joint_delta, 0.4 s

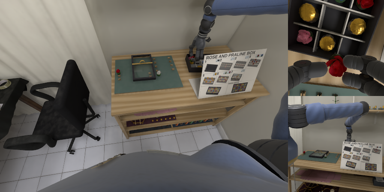R joints 106 46 -126 82 -68 14 -61, 851 -484 102, -1 0 -100, -100 -10 1, 23, tips 0 -25 159, 15 20 160, -15 21 160. Torso joints 706. Base. Head -6 57. Camera 127 -15 718, 54 -5 -84, -10 -99 0

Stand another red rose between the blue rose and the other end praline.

R491514493431498511347486t500503499i500498499m500496499 T499 B500500500 E501500
